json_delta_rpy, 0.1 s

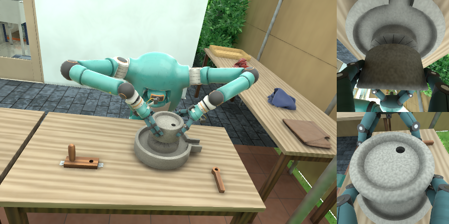R 480 -13 162, -5 69 -72, 100 4 -2, 126, tips 0 -75 144, 12 76 144, -12 68 146. L 475 80 164, 2 -68 -73, 100 3 -1, 126, tips 0 74 144, 12 -66 146, -12 -75 144. Base. Camera 1370 -156 778, -84 17 -51, 10 98 17

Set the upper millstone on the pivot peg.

{"right": {"grip": 0.91}, "left": {"grip": 0.89}}
